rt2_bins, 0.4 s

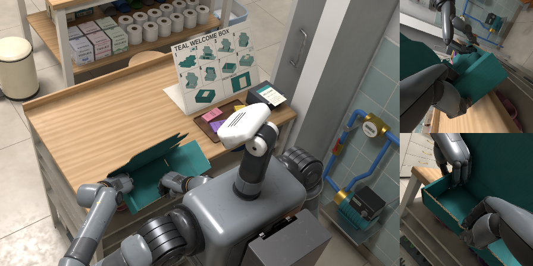R 396 -16 27, 21 5 -98, 95 24 22, 0, tips 17 40 123, 24 54 124, 6 52 124, -13 48 120. L 484 117 44, 50 -17 -85, 7 99 -15, 3, tips 17 -42 120, 25 -62 124, 6 -62 124, -14 -62 121. Base. Camera -357 536 1357, 51 -45 -73, -57 -81 10

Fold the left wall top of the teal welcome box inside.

0 135 129 140 127 178 127 255 128 128 128 128 128 128 128 128 128 128 128 128 135 128 122 129 178 127 255 128 128 128 128 128 128 128 128 128 128 128 128 128 128 128
